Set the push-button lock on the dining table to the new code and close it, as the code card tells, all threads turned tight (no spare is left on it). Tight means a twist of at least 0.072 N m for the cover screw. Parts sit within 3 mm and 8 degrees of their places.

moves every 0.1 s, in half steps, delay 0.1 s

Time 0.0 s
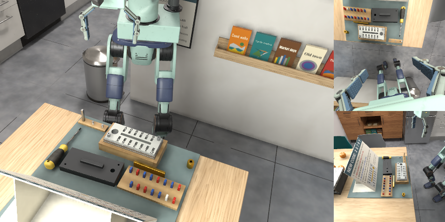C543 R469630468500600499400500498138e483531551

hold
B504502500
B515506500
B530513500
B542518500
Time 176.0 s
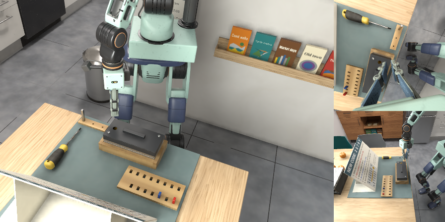C543 R466682446500600499460501592014e497540488

R381506545500402502500
R393524542502404502500
R413544534502412502500
R449556520500444500500
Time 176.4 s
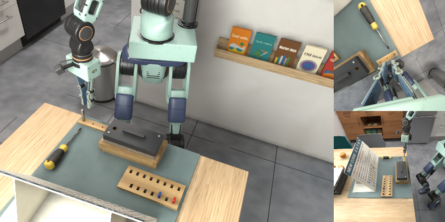C543 R444687455500600500410500544014e479544489

R481558506498474500500
R498546500
R502532500500498502500
R500516500
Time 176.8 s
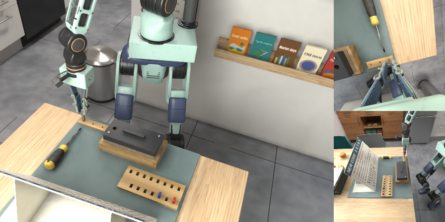C543 R441697456500600499406500533014e471549485

hold
hold
hold
R502500500500500500485
hold
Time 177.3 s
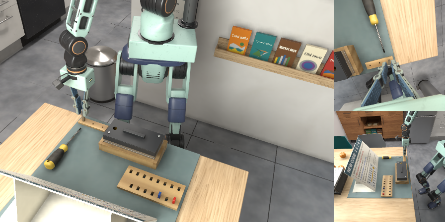C543 R441698456500600499406500533014e471550484

hold
hold
hold
hold
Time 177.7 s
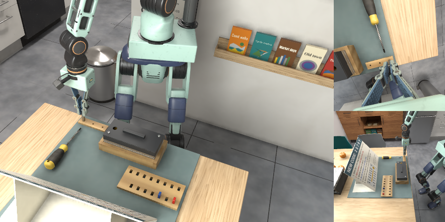C543 R441698456500600499406500533006e471550484

R498488500
R498470500
R509444496
R525420484
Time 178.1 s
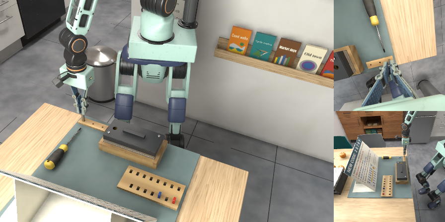C543 R442691455500600499406500533006e475546488

R550420468
R575440450
R591466441502498500500
R594486436
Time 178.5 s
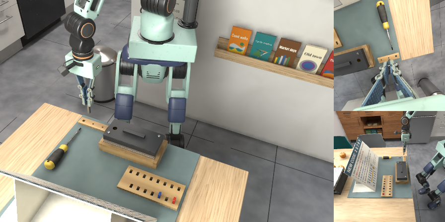C543 R454679447499600499406500533006e488540492

R587496442500498498500
R573500451
R552504466
R532506478
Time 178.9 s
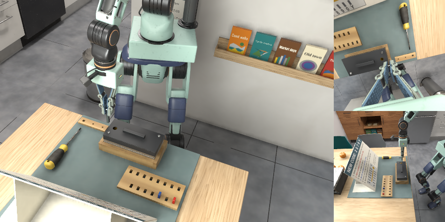C543 R471678436500600500405500532006e494541488

R518506488
hold
hold
hold
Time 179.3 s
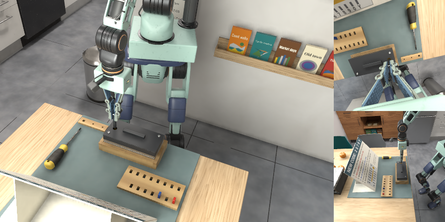C543 R475679433500600500405500532006e495541487

R500506500
R500512500500498500500
R500516500
R500516500
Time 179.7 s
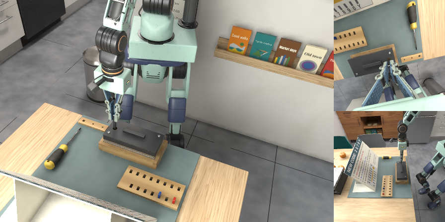C543 R474680433500600499405500531006e494542486

R500512500
hold
hold
hold
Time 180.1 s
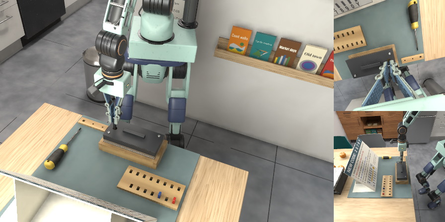C543 R474682433500600499405500531006e494543485

R500512500
R500526500
R500528500500500498500
R500522500
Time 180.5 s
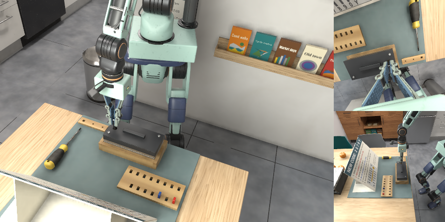C543 R474687433501600500405501531006e493545482

R500512502
hold
hold
R500502500502500500510
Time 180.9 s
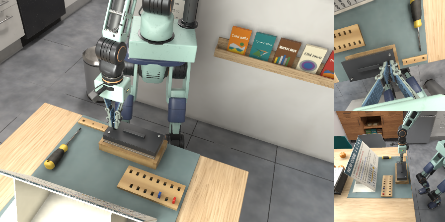C543 R475688434501600499405501531006e492545481

R500502500502500500509
hold
hold
R498488500
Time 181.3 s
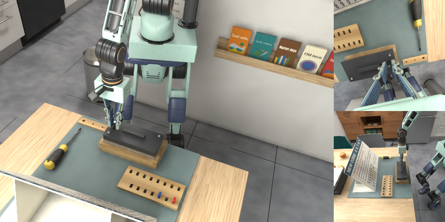C543 R475688434501600500405501531015e492546481

R498470500
R501448504500500500540
R504430507500500500540
R507426521500500500540
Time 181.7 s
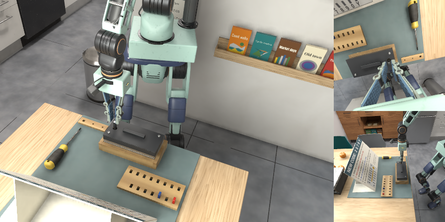C543 R475678434501600500405501531023e494541488

R513432538500500500540
R517448547500500500534
R516464546
R512478536
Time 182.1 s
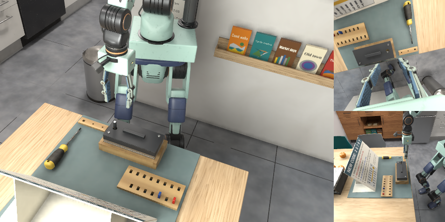C543 R478666443501600499405501531069e498534503

R507488523
R505496511
hold
hold
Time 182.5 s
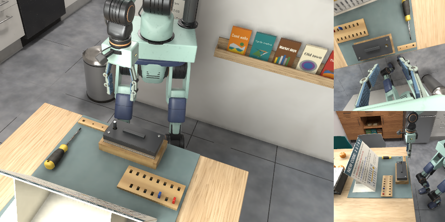C543 R479664447501600499405501531069e499533507

hold
hold
hold
hold
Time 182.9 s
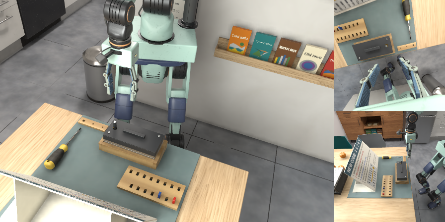C543 R479664447501600499405501531069e499533507

hold
hold
hold
hold
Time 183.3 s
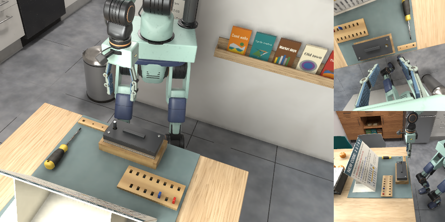C543 R479664447501600499405501531069e499533507

done
